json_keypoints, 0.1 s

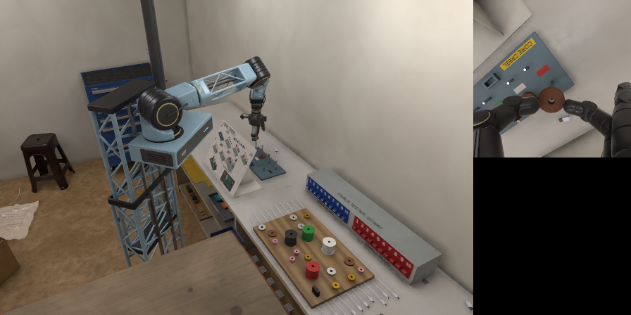R 206 797 120, -1 -1 -100, -9 100 0, 35, tips 0 -32 158, 30 111 168, 0 27 160, -30 113 166. Base. Camera 758 -1016 1156, -30 79 -53, 94 34 -2
{"arm": {"points": [207.1, 797.7, 239.6, 208.7, 769.4, 119.7, 203.5, 824.6, 119.5], "thumb": [0.0, -31.7, 158.0], "index": [30.3, 111.3, 167.9], "middle": [0.0, 27.1, 160.0], "ring": [-30.3, 113.4, 166.4]}, "base": [0.0, 0.0, 0.000]}

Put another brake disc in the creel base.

{"arm": {"points": [209.1, 798.6, 234.7, 210.5, 772.4, 114.8, 205.7, 823.7, 114.6], "thumb": [0.0, -30.2, 157.2], "index": [30.3, 116.6, 163.6], "middle": [0.0, 24.6, 159.1], "ring": [-30.3, 117.1, 163.4]}}
